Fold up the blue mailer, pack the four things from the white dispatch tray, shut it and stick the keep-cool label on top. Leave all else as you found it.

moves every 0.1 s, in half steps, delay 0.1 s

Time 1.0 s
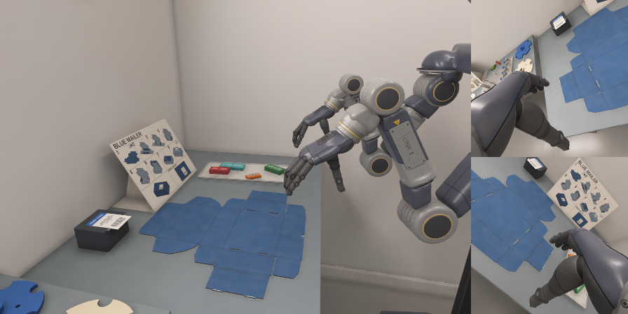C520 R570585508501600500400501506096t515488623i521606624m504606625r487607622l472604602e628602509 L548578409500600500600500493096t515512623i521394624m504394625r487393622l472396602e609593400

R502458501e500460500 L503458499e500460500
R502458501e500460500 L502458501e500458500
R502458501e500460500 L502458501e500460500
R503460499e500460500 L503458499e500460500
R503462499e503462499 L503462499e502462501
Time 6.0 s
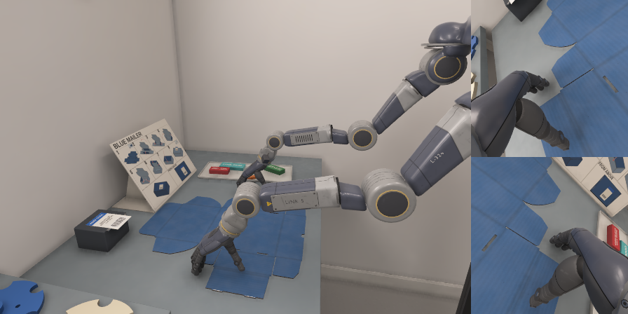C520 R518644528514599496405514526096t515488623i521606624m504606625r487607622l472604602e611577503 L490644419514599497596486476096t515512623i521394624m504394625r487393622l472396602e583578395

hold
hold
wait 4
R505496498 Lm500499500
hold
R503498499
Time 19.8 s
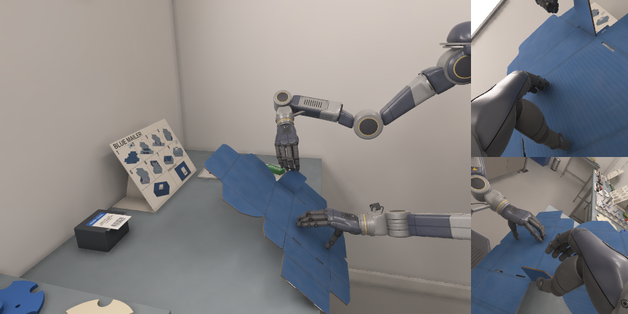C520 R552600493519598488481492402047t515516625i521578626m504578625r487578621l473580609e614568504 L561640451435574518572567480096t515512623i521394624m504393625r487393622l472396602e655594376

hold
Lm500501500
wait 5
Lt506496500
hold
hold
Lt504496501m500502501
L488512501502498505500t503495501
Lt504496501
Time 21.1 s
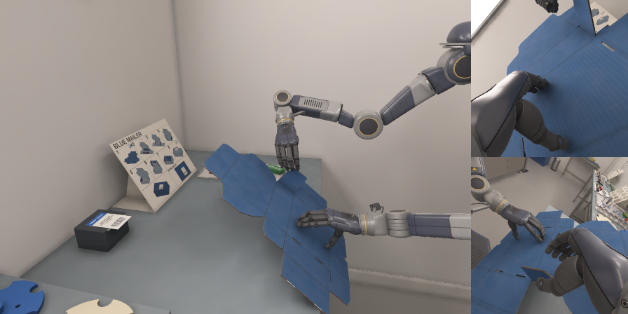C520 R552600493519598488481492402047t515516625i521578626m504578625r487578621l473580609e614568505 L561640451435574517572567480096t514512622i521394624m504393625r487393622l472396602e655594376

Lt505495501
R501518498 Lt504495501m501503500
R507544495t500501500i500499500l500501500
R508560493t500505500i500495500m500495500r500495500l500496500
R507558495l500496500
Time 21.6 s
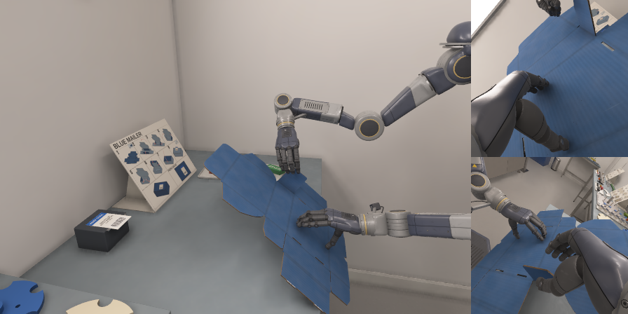C520 R554606492519598488481492402046t515516625i521577626m504578625r487578621l473581610e616571504 L561640451435574517572567480096t515512622i521394624m504393625r487393622l472396602e655594376

R504540496503502499500t500505500i500494500 Lm501504501
R498518495505504498500t500505500i500494500m500495500r500495500l500497500
R496504496505504498500t500505500i500494500l500496500
R495500497504504497500t500505500i500494500m500495500r500496500
R495502497504504496500t500505500i500494500m500495500r500496500l500496500
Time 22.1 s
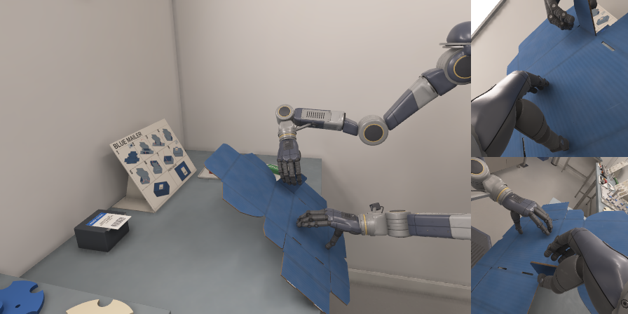C520 R554612491520598491479495402030t515524625i521568626m504570625r487570621l473574609e618573503 L561640451435574518572567481096t515512622i521394624m504393625r487393622l472396602e655594376

R495502497504504496500t500505500i500494500r500496500l500496500
R495502497505504498500t500505500i500494500m500495501r500496500l500496500 Lm500505502
R495502497505506498500t499505500i500494500m500495501r500496500l500495500
R496502496504506496500t499506500i500494500m500495500r500496500l500495500
R495502497504504496500t500506500i500494500m500494500r500496500l500495500
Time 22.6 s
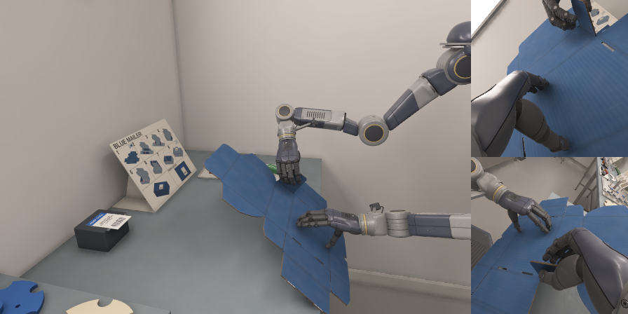C520 R554613490522597494474500403015t515531625i521559626m504562626r487564621l472568610e617573502 L561640451435574518572567480096t515513622i521394624m504393626r487393622l472396602e655594376

R496502498504502497500t500506499i500494499m500494499r500496500l500494500 L488514501
Rt500506500i500494500m500494500r500496500l500494500
Rt500506500m500494500r500496500l500494500
Rt500500499i500499500m500495500r500496500l500494500
R497502501t501509497i499493498m500498499r500491500l500490500 Lm500505500
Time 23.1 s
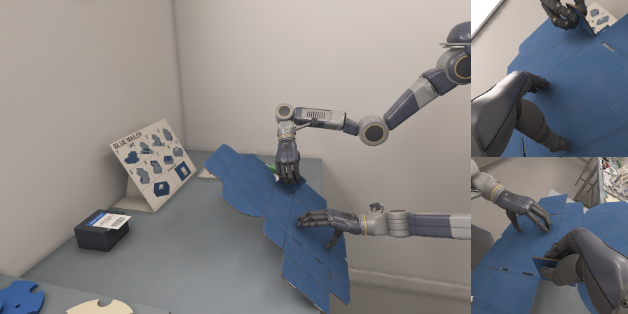C520 R554613490524597496473503404001t515537625i522553627m504554626r487558621l472559610e617573501 L561640451435574518572567480096t515512622i521394624m504393626r487393622l472396602e655594376

Rt502522491i498487494m500496497r500490500l500491500
Rt504535482i498482491m501494495
Rt505536481i498480490m501493496
Ri498478489r501494497 Lm501504501
Rt504533483i498477489m500492496r502493497l501497499
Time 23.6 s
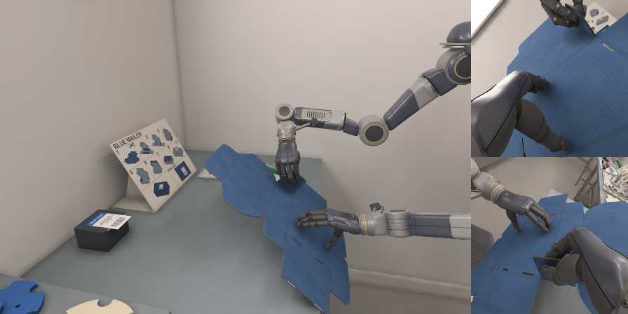C520 R554613490524597496473503404000t516540624i521553626m505552624r487550622l472550610e617573501 L561640451435574518572567480096t515513622i521394624m504394625r487393622l472396602e655594376

hold
Rl501498499
hold
hold
Lm500503501
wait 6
R496504503 L486514502501498503500
R494516504501500507500 L481516502496498489500
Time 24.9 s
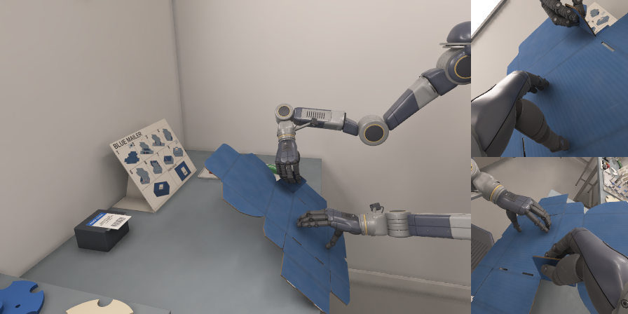C520 R554613490524597496473503404000t516540624i521552626m503551624r488549622l472549609e617573501 L561640451435574518572567480096t515512622i521394624m504394625r487393622l472396602e655594376

R493532505503500517500 L477520502494496477500
R496540504503500521500 L476522504493496470500
R498546504504500522500 L477522502492498467500m500502501
R502550501506500523500 L477524502492498467500
R505552498507500526500 L478524500492498467500
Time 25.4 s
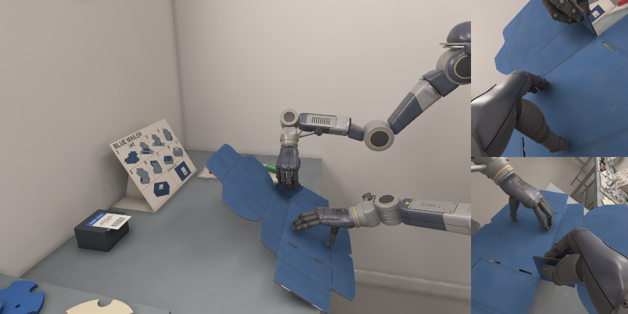C520 R552621491507600499473501404000t515540624i521552626m503551624r488549622l472549609e625580500 L559642452458590511587543476096t514513622i521394624m505395625r487393622l472396602e651595380

R513554497509500531500t503533483m501494497r501493496l500499500 L480526499493498470500m499501501
R518556496509500536500 L485526499493498474500m499500501
R521556493510502538500 L490526497494498477500t505493502
R523556494509502540500 L492524498495498479500m500498500
R522554496509502540500 L493524496496498482500m500498499
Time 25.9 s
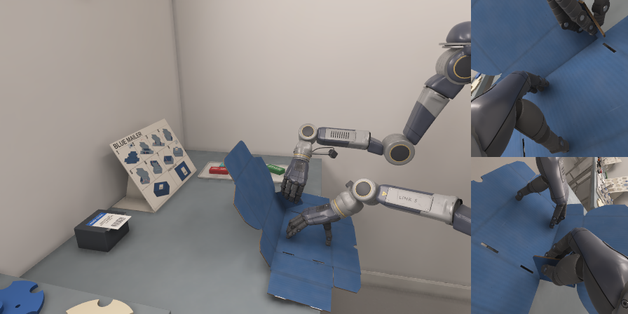C520 R554634490475596508472501404000t515540624i521552626m504551624r487549622l472548609e646592494 L557645453487599504596514474096t514515621i521394624m504395626r487393622l472396602e640596385

R520548496509502536500 L496524498496498485500
R514532498506500523500 L499520497497498492500
R504522502503500508500
hold
Lm500501501
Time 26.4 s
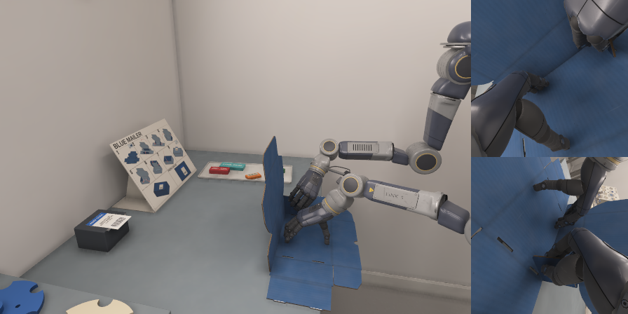C520 R557641489454588513472500404000t516540624i521552626m504551624r487548621l472548609e657595491 L556646453497600501596503474096t516512622i521394624m504393625r487393622l472396602e636596387

hold
hold
R497512505
hold
hold
hold
Lt502495501
Rt502532483i497476488m501495498r501495498l501499499
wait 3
Lm501501501
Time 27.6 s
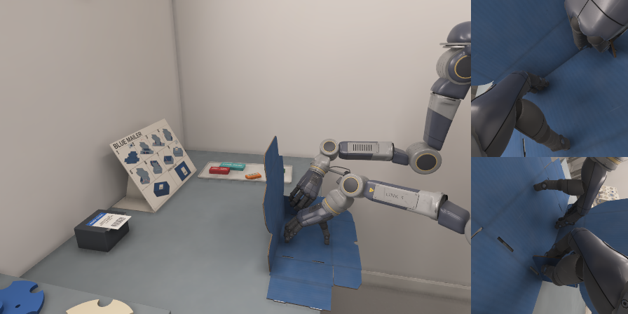C520 R557641489454588513472500404000t516540624i522552626m505551624r487548621l473548609e657595491 L556646453497600501596503474096t516512622i521394624m504394625r487393622l472396602e636596387

R496514503497504492500t500527488i498480491m500496498
R496522500492508480500t499521491i498483493m499498499r502496498l500501500
R496528498488512470500t499518493i499485494m499499500
R496528500488514467500t499514495i501485494r501496498
R494528499488512467500t499512496i502485495r500497498 Lt501495501
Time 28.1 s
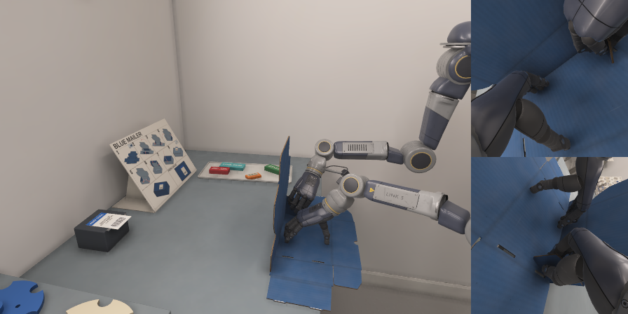C520 R557643488471595510464499407000t515540624i522553627m504552625r488548621l473549609e651593492 L556646452497600501597503474096t517512622i521394624m504394625r487393622l472396602e636596387

R500534496488512465500t498512496i498488495m500499499r500498499 Lm500501500
R503534495488512465500t499513496
R501532494486512466500t502513495m500501500r500499500l497501501
R503534495488510470500t505516495i499493497m501500500r501500500l497501501
Lm500501501
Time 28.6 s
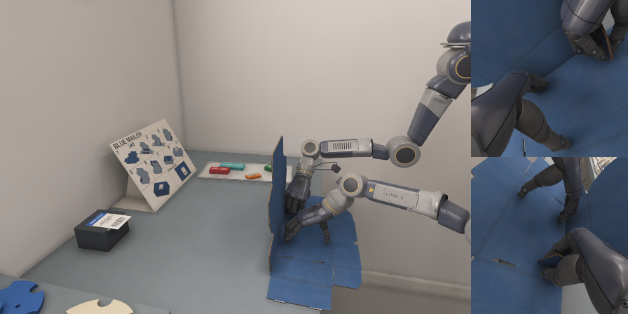C520 R556646487497600500454499411000t511535625i521548624m504551624r488548621l476548609e640589495 L556646453497600501597503474096t516512622i521394624m504393625r487393622l472396602e636596387

R508532497t505517495l497500500
hold
Rr499501500 Lt501495501
Rt505516495
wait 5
Lm500502501
hold
hold
hold
hold
Lm501502500
hold
Lt500495501
hold
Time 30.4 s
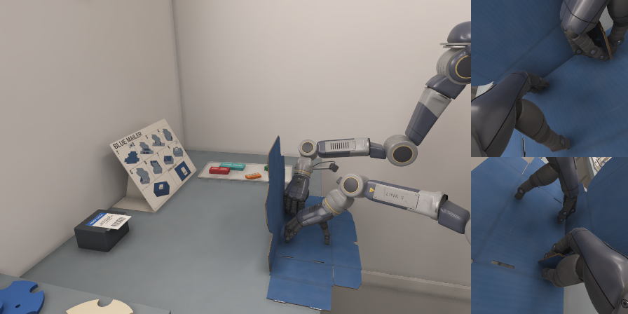C520 R556646487498600500454499411000t511535625i521548624m505551624r488549621l477548608e639589495 L556646453497600501597503474096t516512622i521394624m504393625r487393622l472396602e636596387

hold
hold
Rt505520494i499494498m499499500r500499500 L501482489t499483503i500507501m500509500r500508500l500505503
Rt507530488i498488495m500496498r501498499 L496452476501500498500t499479502i500512501m500513500r500512500l500509505
Rt508539481i498484492m500494497r501497499l496500500 L478452446504500493500t499483501i500512500m500512500r500512500
Rt509540480i499483491 L463476417504500487500t500490500i500512500m500513500r500512500l501510504
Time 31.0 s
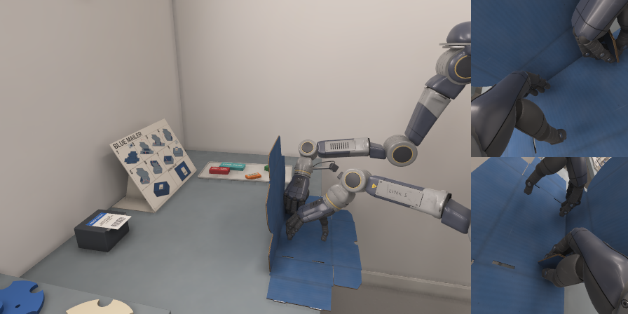C520 R557646486499600499454499411000t510535625i519547624m505548623r488548620l475548608e639589495 L555639446500600502597501474073t515493624i521406625m504405625r488404622l472403606e638596386

L457490402504500482500t500493500i500513500m500513500r500512500l501510503
L455492402504500482500t500499500i500507500m500512500r500512500l501509502
L455490402504500482500i500505500m500505500r500505500l500507501
L456492404504500482500i500501500m499500500r500504500l500505500e462496510
L453494411504500484500t501487499i500508500m500502500
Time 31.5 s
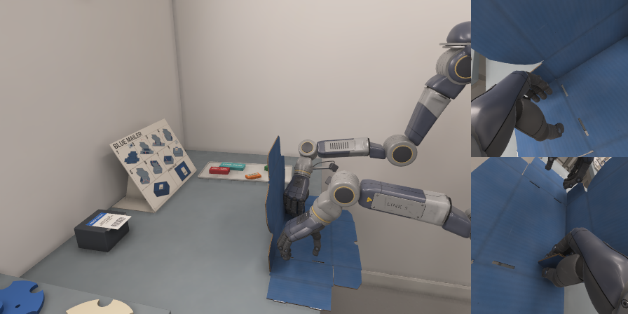C520 R556646487499600500454499411000t511535625i520547624m504548623r488547621l477547608e639589495 L544636419516598507596486474057t515490624i521417625m504418625r488417622l473416609e633595387

L447498427503500486500t500498500i500503500m500502500l500501500
L430508461501500489500t500490500i500506500m500504500
L421518501t499504500i500498500m500501500
L447520534
L488518550500498500500t500505500m500499500
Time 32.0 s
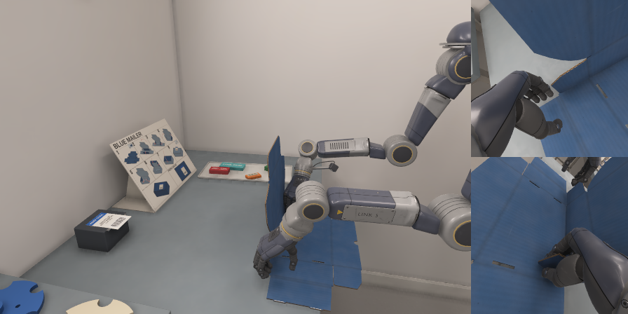C520 R556646486499600500454499411000t511535625i520547624m504548623r488547621l478547608e639589495 L528638413525597508594478474048t515484624i521421625m504421625r488419622l473417609e615590389

L530510542
L557506524501500503500t500496500i500504500m500504500r500504500l500503500
L567506522503500513500t500488500i500509500m500512500r500512500l500511500
L562506533504500522500t500488500i500501500r500512500l500511500
L552508553506500532500t500489500i500497500m500512500r500512500l500511500
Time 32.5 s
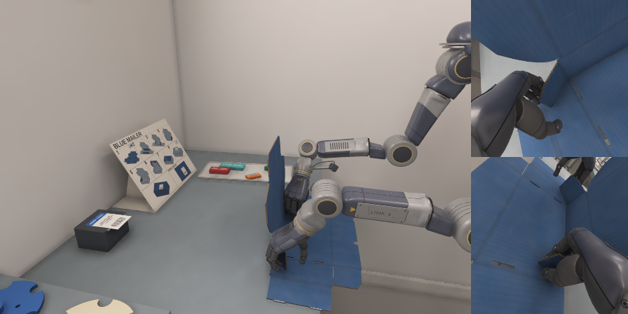C520 R556646486499600500454499411000t511535625i520547624m504548623r488547621l478547608e639589495 L539640421518598510596485474039t515480624i521424625m504427625r488426622l473424609e626594389

L540510567509500540500t500491500m500505500r500505500l500506500
L522510576512500544500t500498500m500505500r500505500l500505500
L504508578512500544500t500497500i501499500m500503500r500504500l500505500
L484508568511502541500t500498499i501502500m500501500r500499500l500499500
L468508555510502538500t501486496i500509499m500503499
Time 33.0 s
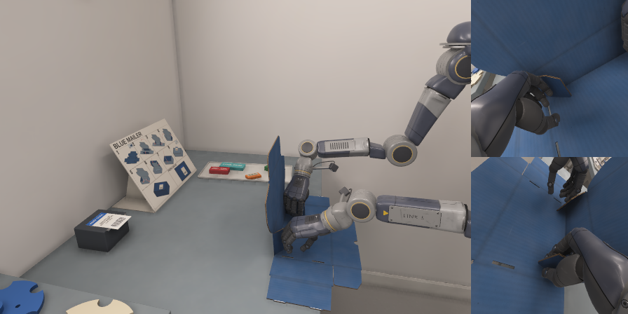C520 R556646486499600500454499411000t511535625i520547624m504548623r488547621l477547608e639589495 L544642441476595520593528475026t515470624i521420625m504437625r488436622l472434609e647596384

L479480532506500523500t503474490i500515498m500506497r500498500l500498500
L509438500497500501500t504469485i500518496m500509496
L525418477487496491500t503477489i500514497m500509497r500502500l500502500
L530418472477492493500t501488495i500509498m500505499r500503500l500503500
L527444469482502500500t500498500i500505499m500499501r500501500l500501500
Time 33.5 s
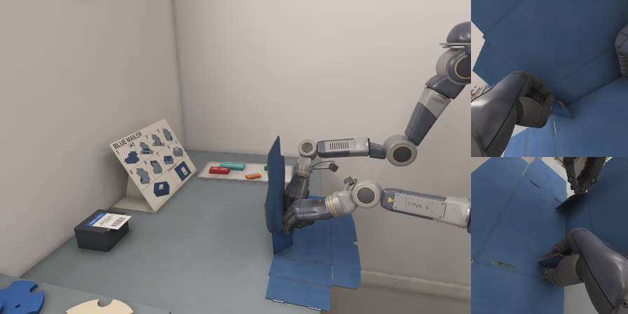C520 R556646486499600500454499411000t511536625i520548624m504548623r488547621l477547608e639589495 L546626441470594513591533475000t518443614i521436623m504447621r488435622l472433609e649596383

L525482463497520505500t498518507i500496501m500487503r500493500l500493500
L522506460505530507500t498537510i500487502m500476504r500486500l500487500
L521510459509530509500t498536509i500484502m500480502r500488500l501487500
L518512460509530509500t499530504m500484501r500490500l500490500
L516516463507528508500m500493500
